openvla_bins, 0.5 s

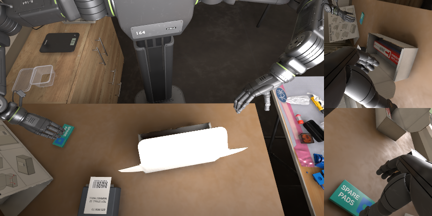R -443 83 693, 4 45 89, 95 26 -17, 70, tips 12 -2 105, 18 80 106, 3 80 105, -11 81 103, -23 78 90. L 288 -2 545, 9 86 50, 98 1 -20, 75, tips 12 4 104, 18 -83 106, 3 -83 106, -11 -83 103, -23 -83 88. Base. Camera 1560, -3 -46 -89

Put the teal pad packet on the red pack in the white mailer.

126 153 174 128 128 128 190 128 131 128 128 126 128 128 123 128 128 124 128 128 124 130 128 128 128 128 128 128 236 128 128 128 128 128 128 128 128 128 128 128 128 128 128 128 128 128 128
